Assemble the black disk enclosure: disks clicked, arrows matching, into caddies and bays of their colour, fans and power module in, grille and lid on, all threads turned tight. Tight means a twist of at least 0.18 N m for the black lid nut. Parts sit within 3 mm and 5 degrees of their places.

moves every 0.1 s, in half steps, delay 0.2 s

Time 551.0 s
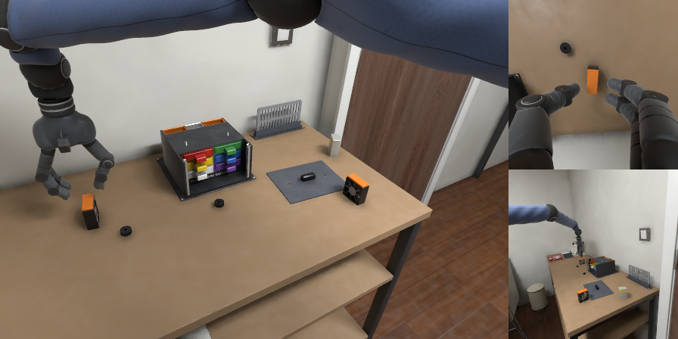C534 R409619401500600500407500465046t500465676i515533678m485533678e514510374

hold
hold
R502508499t500505500i500496500m500495500
R502520499
R502538499i500496500m500495500e489528489
R502548499500498500500t500505500i500496500m500495500
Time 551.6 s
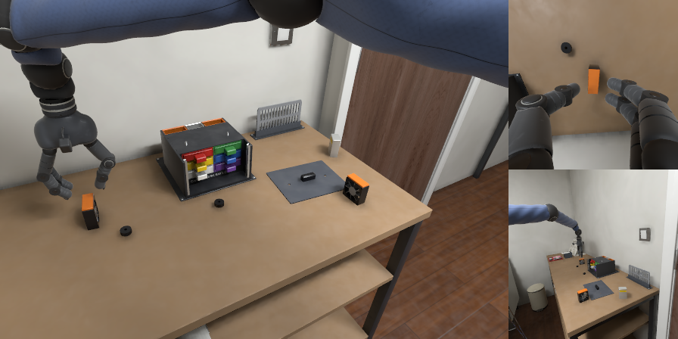C534 R409621402500600500406500465042t500467676i515532678m485531678e514512374

R502542499i500496500m500495500
R502526499t500504500i500496500m500495500
R504510499t500505500i500496500m500495500
Ri500496500m500495500
Rt500504500i500496500m500495500
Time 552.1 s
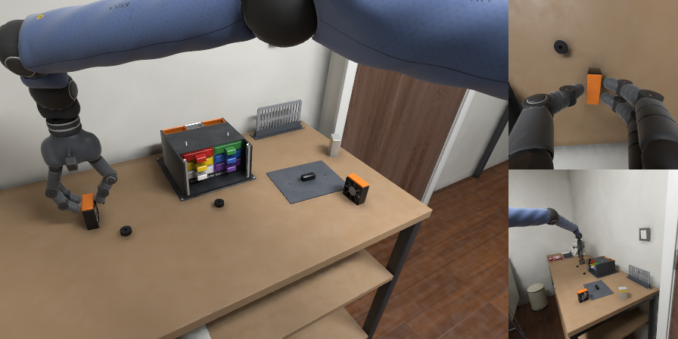C534 R409631402501600500407500464029t500474676i515526678m485524678e513517374

Rt500499500i500496500m500499500
R501498498t500499500i500496500
Rt500506498i500497499m500494498
Rt500521492i500488495m500484494
Rt500532485i500479491m500475490
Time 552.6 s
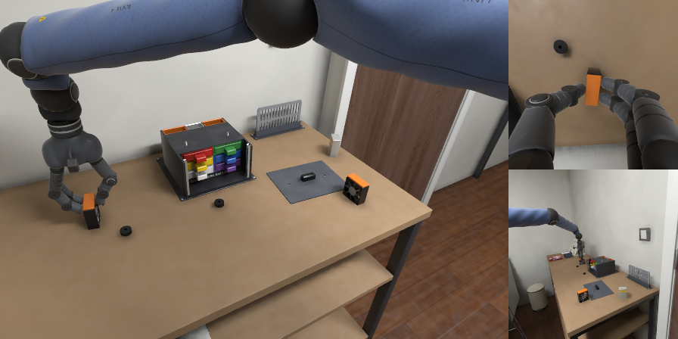C534 R409631402500600500407500464023t500476677i515521678m485521678e513517374

Rt500535482i500475489m500472487
Rm500471487
Rt500533483i500474489
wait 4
R502478499
R504458501499502502500
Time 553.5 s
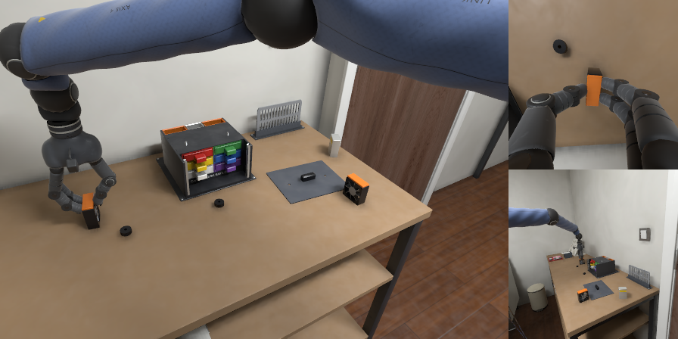C534 R409631402500600500407500464018t500480676i515521677m485520678e513517374

R513432514499510502500
R522414527500520500500e511452507
R530402543500528500500e512442507
R534402551500532500500e516438509
R538406558498536499500e517444507
